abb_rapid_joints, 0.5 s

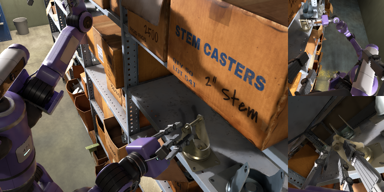R joints 73 44 -19 93 92 -48 -142, 656 31 103, 44 89 -8, 50 -32 -80, 28. L joints 157 91 -52 89 -42 108 -129, 195 191 379, 51 -60 -61, -52 -78 34, 128. Torso joints 537. Camera 723 -506 643, -24 76 -60, 95 30 0
T_ROB_R: MoveAbsJ [72.7,43.8,-18.6,93.4,92.5,-48.3,-141.7], vmax, fine, tool0;
T_ROB_R: g_MoveTo 28.0;
T_ROB_L: MoveAbsJ [157.1,90.5,-51.6,89.5,-42.3,107.6,-129.2], vmax, fine, tool0;
T_ROB_L: g_MoveTo 128.0;
Set_torso [537.4];

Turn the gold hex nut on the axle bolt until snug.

T_ROB_R: MoveAbsJ [72.4,43.6,-18.4,93.5,92.7,-47.9,-137.7], vmax, fine, tool0;
T_ROB_R: g_MoveTo 13.4;
